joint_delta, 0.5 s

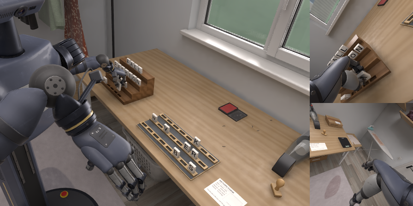R joints 102 50 -68 112 76 -98 58, 513 -203 1225, 0 0 -100, 100 0 0, 96, tips 15 -12 123, 21 106 124, 4 106 125, -13 107 122, -28 104 102. L joints -53 11 69 121 34 -63 14, 70 635 868, -14 11 -98, -54 -84 -2, 7, tips 15 -36 124, 24 -59 125, 6 -58 125, -10 -43 56, -22 -41 51. Torso joints 721. Base. Camera 680 -490 1646, -26 78 -58, 93 36 8

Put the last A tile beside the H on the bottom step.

L525491631327642543252493t499488496i498505498m499507497r500500500l500500500 B500500500
